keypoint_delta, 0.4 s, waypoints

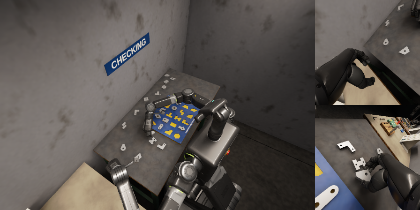R -89 1148 695, -1 100 0, -19 0 -98, 30, tips 15 24 124, 25 69 125, 6 69 125, -10 40 60, -21 39 54. L -251 984 349, 0 100 0, 63 0 -78, 44, tips 15 -17 124, 24 -76 125, 7 -76 125, -10 -40 66, -21 -39 59. Base. Camera 2050, -2 76 65, 100 3 0

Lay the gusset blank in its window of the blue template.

R608489516487499484514499513t502521494i497488497m500488496r500501498l500501498 L500500499497500504502500497t500501500m500500500r500500500l500500500
